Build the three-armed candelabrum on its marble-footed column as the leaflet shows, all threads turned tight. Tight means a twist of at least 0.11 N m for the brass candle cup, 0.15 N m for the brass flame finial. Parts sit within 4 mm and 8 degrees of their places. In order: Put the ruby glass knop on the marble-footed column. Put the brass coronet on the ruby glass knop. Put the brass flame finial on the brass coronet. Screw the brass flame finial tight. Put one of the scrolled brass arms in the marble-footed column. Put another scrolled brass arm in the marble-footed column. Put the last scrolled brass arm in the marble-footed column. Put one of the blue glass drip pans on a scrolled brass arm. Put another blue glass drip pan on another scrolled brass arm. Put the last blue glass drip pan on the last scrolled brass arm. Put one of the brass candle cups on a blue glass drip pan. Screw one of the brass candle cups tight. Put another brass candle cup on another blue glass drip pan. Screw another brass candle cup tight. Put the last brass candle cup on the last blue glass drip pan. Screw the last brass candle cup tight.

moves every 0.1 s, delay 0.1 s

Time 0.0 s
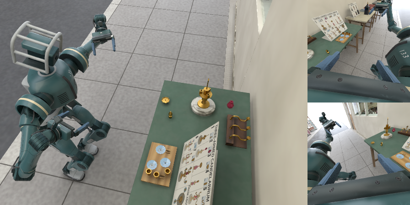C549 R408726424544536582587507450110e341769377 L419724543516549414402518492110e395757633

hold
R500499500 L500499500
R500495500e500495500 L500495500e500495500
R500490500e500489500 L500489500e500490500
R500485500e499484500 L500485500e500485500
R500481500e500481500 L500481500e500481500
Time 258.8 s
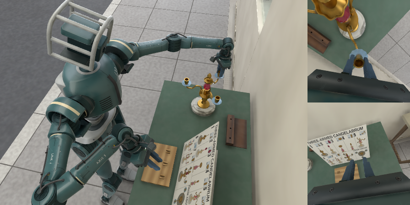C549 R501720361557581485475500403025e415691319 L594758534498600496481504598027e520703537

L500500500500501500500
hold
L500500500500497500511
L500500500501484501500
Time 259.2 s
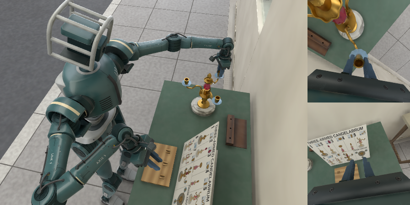C549 R501720361557581485475500403025e415691319 L594758534498600496482504598027e520703537

L500500500501469501500
L500500500501457501500
L500500500501449502500
L500500500502447502500
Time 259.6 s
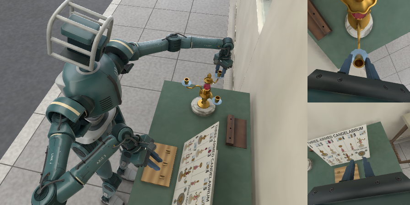C549 R501720361557581485475500403025e415691319 L594758534498600496428502569038e520703537

L500500500502447502500
L500500500502446502500
L500500500502446501500
L500500500502447501500
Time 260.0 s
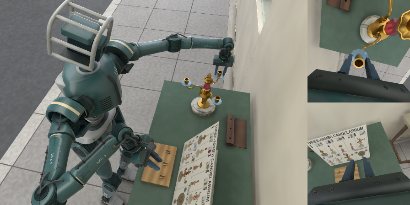C549 R501720361557581485475500403025e415691319 L594758534498600496400498505038e520703537

L500500501501446502500
L500500500501446502500
L500500500502447502500
L499500500502447502500
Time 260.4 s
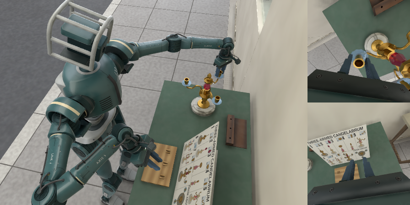C549 R501720361557581485475500403025e415691319 L594758535498600496436495424038e520703537

L500500500502446501500
L500500500502446501500
L500500500502446502500
L500500500502446502500
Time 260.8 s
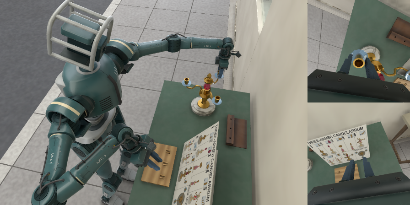C549 R501720361557581485475500403025e415691319 L594758535498600496502496400038e520704537

L500500499502447502500
L499500500501447502500
L500500500501447501500
L500500500502453501500
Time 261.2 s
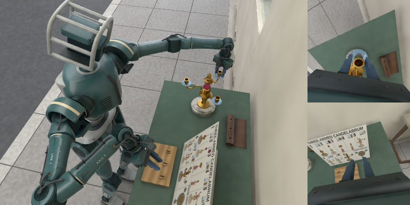C549 R501720361557581485475500403025e415691319 L594758534498600496581499441038e520704537

L500500500502464501478
L500500500500492501500
L500500500499521500500
L500500499499538499500
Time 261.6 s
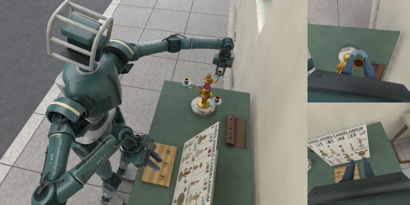C549 R501720361557581485475500403025e415691319 L594758534498600496591500459027e520704537

L500500500499546498500
L500500500498549498500
L500501500498549499500
L500500500499548499500
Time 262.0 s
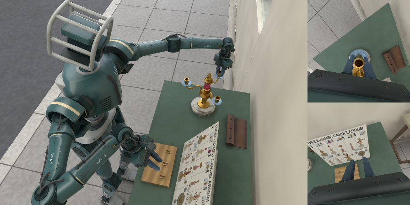C549 R501720361557581485475500403025e415691319 L594758534498600496544497410027e520704537

L500500500499548498500
L500500500498548498500
L500501500498548498500
L500500500498549498500
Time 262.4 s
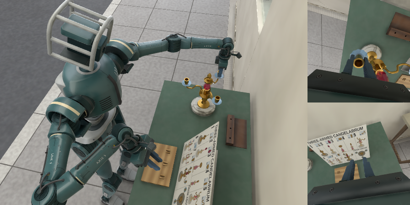C549 R501720361557581485475500403025e415691319 L594758534498600496473495404027e520704537

L500500500499549499500
L500500500499548499500
L500500500498547498500
L500500500498540499500
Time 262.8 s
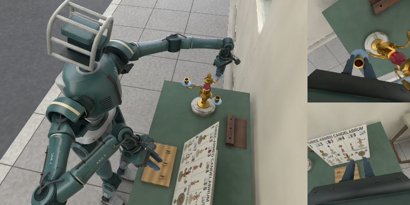C549 R501720361557581485475500403025e415691319 L594758534498600496411496455027e520703537

L500500500499533499500
L500500500499530499500
L500500500499529499500
L500500500499529499500
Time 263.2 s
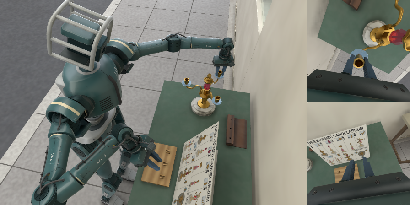C549 R501720361557581485475500403025e415691319 L594758534498600496400498496027e520703537

L500500500499529499500
L500500500499529499500
L499500501500528500500
L499500501500489501500
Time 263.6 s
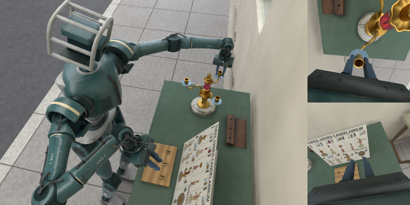C549 R501720361557581485475500403025e415691319 L594758534499600495407501538027e520703538

hold
hold
hold
hold
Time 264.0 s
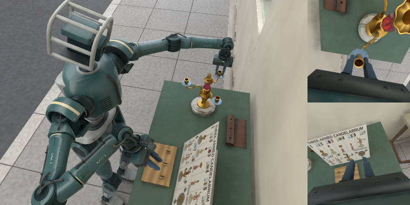C549 R501720361557581485475500403025e415691319 L594758535498600496403499525027e520703537

L501500498500508499500
L501500498499517499500
L499501501499522499500
L498501501500522500500
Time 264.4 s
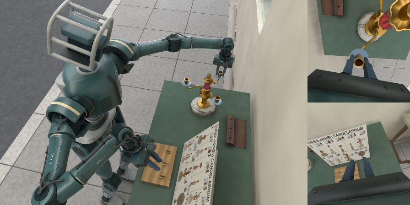C549 R501720361557581485475500403025e415691319 L595758534499600495408501539027e520703537

L498501501500514501500
hold
L499501501
hold
L499501501501501500517
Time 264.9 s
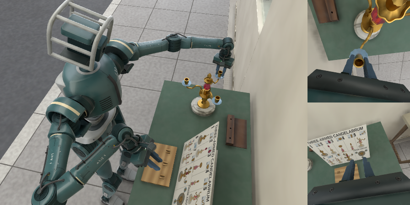C549 R501720361557581485475500403025e415691319 L594758534499600495415502553027e520703537

hold
hold
hold
L500498499
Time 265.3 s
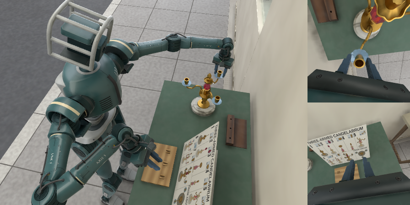C549 R501720361557581485475500403025e415691319 L594758534499600496416501554044e520703538

L500489500
L500478501500500500531
L495469503
L489463506
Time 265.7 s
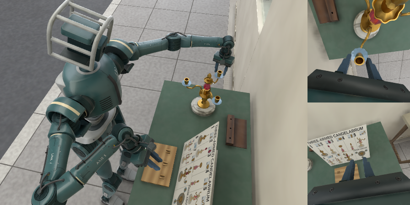C549 R501720361557581485475500403025e415691319 L594751534499600496416501554054e519700540

L482462509
L479466510
L481474509
L486482506
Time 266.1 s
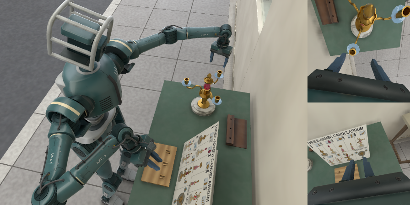C549 R501720361557581485475500403025e415691319 L586736538499600496416501554075e513696550

L493491503
hold
hold
hold
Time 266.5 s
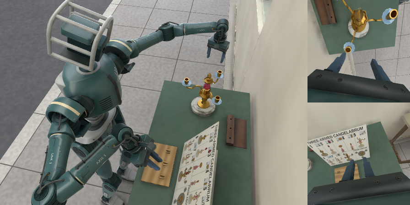C549 R501720361557581485475500403025e415691319 L583733539499600496416501554075e511695551

hold
hold
hold
hold
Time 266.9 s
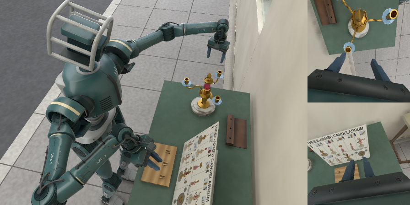C549 R501720361557581485475500403025e415691319 L583733539498600496416501554075e511695551

hold
hold
hold
hold
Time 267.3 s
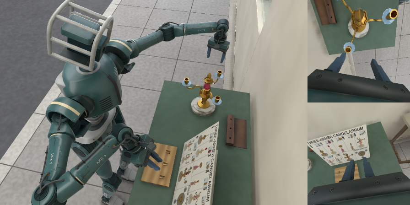C549 R501720361557581485475500403025e415691319 L583733539498600496416501554075e511695551

done
